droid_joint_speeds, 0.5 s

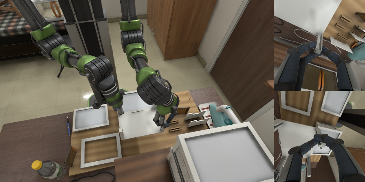R joints -38 14 94 -4 -77 -161, 472 102 254, -19 4 -98, -92 -36 16, 0, tips 0 -8 143, 12 -6 141, -12 15 147. L joints 0 17 89 -39 -105 -77, 594 292 256, 22 0 -98, -33 94 -7, 0, tips 0 9 143, 12 -15 146, -12 2 142. Torso joints 789. Base. Camera 830 126 842, -59 11 -80, 20 98 -1

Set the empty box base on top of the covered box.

[-0.31, -0.32, 0.40, -0.15, -0.12, 0.28, 1.00, 0.000, 0.000, 0.000, 0.000, 0.005, 0.003, 0.000, -0.002, -0.002, 0.02, -0.47, 0.59, -0.02, -0.09, -0.10, 1.00, 0.000, 0.000, 0.000, 0.000, 0.000, -0.002, 0.000, -0.002, 0.003, 0.000, 0.000, 0.000, 0.000]
